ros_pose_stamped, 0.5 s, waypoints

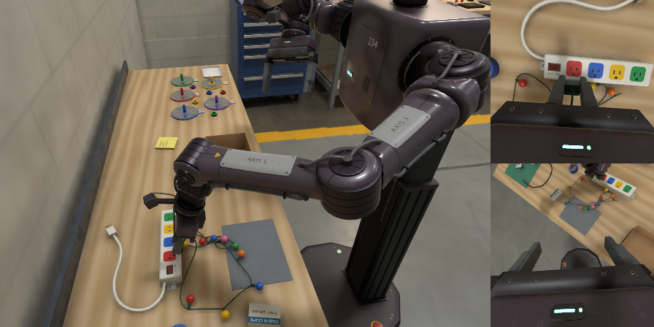R 321 -13 383, 26 52 -82, 65 -72 -25, 110. L 631 172 79, 32 0 -95, 0 -100 0, 24. Camera 557 710 729, -14 -78 -61, -98 18 0
right_pose: {position: {x: 0.3213, y: -0.0130, z: 0.3833}, orientation: {x: -0.901, y: -0.312, z: -0.216, w: 0.213}}
right_gripper: {position: 0.1100}
left_pose: {position: {x: 0.6314, y: 0.1723, z: 0.0785}, orientation: {x: 0.987, y: 0.001, z: 0.163, w: 0.001}}
left_gripper: {position: 0.0239}

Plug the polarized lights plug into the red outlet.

right_pose: {position: {x: 0.3226, y: -0.0140, z: 0.3829}, orientation: {x: -0.900, y: -0.311, z: -0.216, w: 0.213}}
left_pose: {position: {x: 0.6618, y: 0.1681, z: 0.0741}, orientation: {x: 0.997, y: 0.001, z: 0.079, w: -0.001}}
left_gripper: {position: 0.0148}
